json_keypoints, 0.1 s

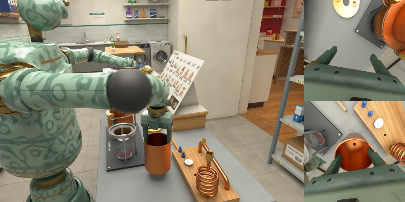R 456 -141 161, 0 0 -100, 86 -50 0, 78. L 412 366 160, 0 0 -100, -95 -31 0, 102. Base. Camera 311 -769 582, 19 91 -36, 98 -21 -3
{"right": {"points": [456.0, -141.1, 281.3, 413.3, -116.2, 161.4, 498.2, -165.7, 161.2]}, "left": {"points": [412.5, 366.0, 280.1, 353.9, 346.9, 160.4, 470.0, 384.9, 159.8]}, "base": [0.0, 0.0, 0.000]}

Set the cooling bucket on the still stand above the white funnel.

{"right": {"points": [444.3, -124.4, 330.8, 396.7, -96.5, 210.9, 491.7, -151.7, 210.8]}, "left": {"points": [412.1, 366.3, 280.1, 353.6, 347.2, 160.3, 469.8, 385.2, 159.8]}, "base": [-0.3, 0.2, 0.000]}
